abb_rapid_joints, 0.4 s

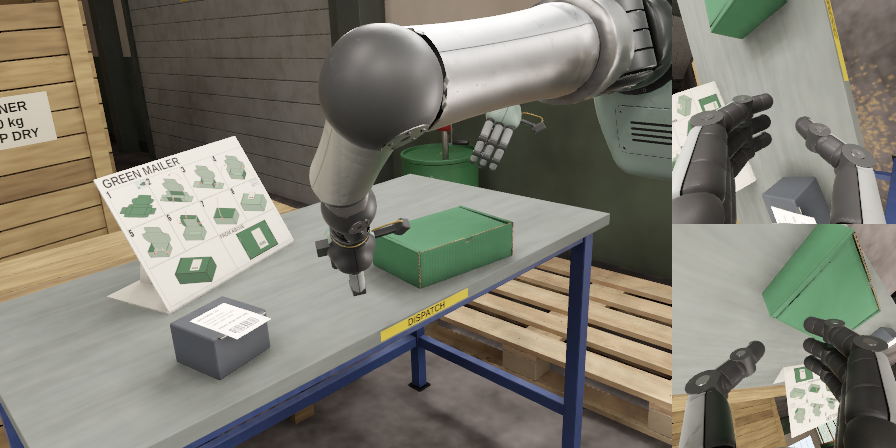R joints 107 47 -119 97 -44 22 15, 594 -171 184, 12 48 -87, -67 68 29, 39, tips 0 -29 145, 23 28 147, 0 27 146, -23 28 146. L joints 72 100 -105 129 -18 -6 79, 438 342 120, 58 -40 -71, -67 28 -69, 25, tips 0 21 144, 23 -20 146, 0 -21 146, -23 -20 146. Torso joints 762. Base. Camera -347 906 541, 78 -54 -33, -59 -80 -8
T_ROB_R: MoveAbsJ [106.6,47.3,-119.2,96.6,-43.8,21.8,14.7], vmax, fine, tool0;
T_ROB_R: g_MoveTo 38.8;
T_ROB_R: Set_thumb [0.0,-29.0,144.5];
T_ROB_R: Set_index [23.0,28.0,146.5];
T_ROB_R: Set_middle [0.0,27.5,146.5];
T_ROB_R: Set_ring [-23.0,28.2,146.5];
T_ROB_L: MoveAbsJ [71.8,100.0,-105.1,129.2,-17.7,-5.6,79.2], vmax, fine, tool0;
T_ROB_L: g_MoveTo 24.6;
T_ROB_L: Set_thumb [0.0,21.0,144.1];
T_ROB_L: Set_index [23.0,-19.8,146.1];
T_ROB_L: Set_middle [0.0,-21.3,145.8];
T_ROB_L: Set_ring [-23.0,-19.6,146.1];
Set_torso [761.7];
Set_base [0.0,0.0,0.0];

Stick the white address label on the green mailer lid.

T_ROB_R: MoveAbsJ [109.8,49.3,-124.4,101.0,-36.8,21.1,-22.1], vmax, fine, tool0;
T_ROB_R: g_MoveTo 39.3;
T_ROB_R: Set_thumb [0.0,-29.8,144.6];
T_ROB_R: Set_index [23.0,27.8,146.4];
T_ROB_R: Set_middle [0.0,26.8,146.1];
T_ROB_R: Set_ring [-23.0,28.2,146.1];
T_ROB_L: MoveAbsJ [73.6,107.5,-116.8,113.4,-0.6,17.5,66.3], vmax, fine, tool0;
T_ROB_L: g_MoveTo 26.3;
T_ROB_L: Set_thumb [0.0,22.5,144.9];
T_ROB_L: Set_index [23.0,-20.5,146.4];
T_ROB_L: Set_middle [0.0,-21.6,146.5];
T_ROB_L: Set_ring [-23.0,-21.3,146.8];
